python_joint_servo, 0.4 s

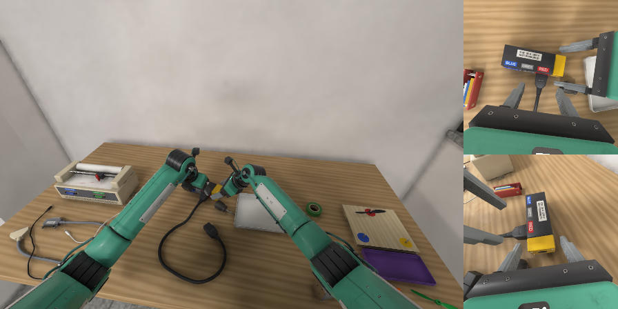R joints 50 -1 -41 53 -120 58 -45, 757 106 845, 25 67 -69, 94 -35 0, 80. L joints 42 21 -33 88 -146 91 11, 711 175 890, 36 -13 -93, -35 -94 0, 66. Torso joints 669. Camera 144 7 1476, 81 5 -58, 7 -100 0
right.servo_j([0.864, -0.022, -0.718, 0.930, -2.100, 1.018, -0.777])
right.gripper.move(0.080)
left.servo_j([0.727, 0.360, -0.584, 1.537, -2.540, 1.584, 0.197])
left.gripper.move(0.066)
torso.move(0.669)

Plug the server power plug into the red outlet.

right.servo_j([0.867, 0.053, -0.691, 1.122, -2.116, 1.138, -0.667])
left.servo_j([0.757, 0.403, -0.609, 1.595, -2.486, 1.625, 0.241])
torso.move(0.670)
